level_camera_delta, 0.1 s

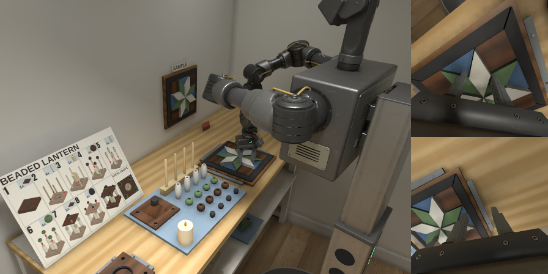R 236 672 1357, 0 100 0, 69 0 72, 50. L 209 735 1167, 0 100 0, -98 0 -22, 50. Base. Camera 779, 1 47 88, 100 -3 0

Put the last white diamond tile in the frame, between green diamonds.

L496477496 B500500500
